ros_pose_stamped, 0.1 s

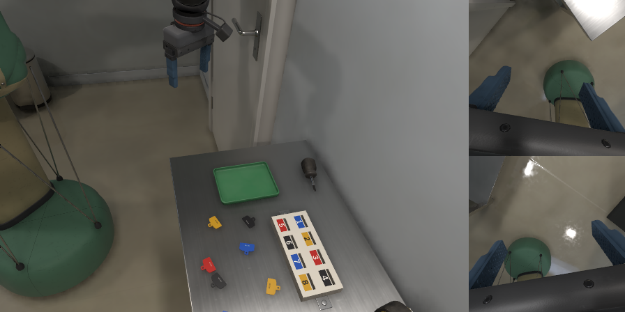R 784 -405 1089, 0 0 -100, 0 -100 0, 110. L 668 245 1051, -8 2 -100, -17 -98 0, 89. Camera 1093 -295 1450, -33 63 -70, 86 51 5
right_pose: {position: {x: 0.7841, y: -0.4047, z: 1.0888}, orientation: {x: 1.000, y: 0.000, z: -0.001, w: 0.000}}
right_gripper: {position: 0.1100}
left_pose: {position: {x: 0.6678, y: 0.2450, z: 1.0512}, orientation: {x: -0.995, y: 0.087, z: 0.041, w: 0.005}}
left_gripper: {position: 0.0889}

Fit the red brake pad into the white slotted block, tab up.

right_pose: {position: {x: 0.7848, y: -0.4052, z: 1.0878}, orientation: {x: 1.000, y: 0.000, z: -0.001, w: 0.000}}
left_pose: {position: {x: 0.6954, y: 0.2120, z: 1.0393}, orientation: {x: -0.975, y: 0.198, z: 0.093, w: 0.018}}
left_gripper: {position: 0.0799}
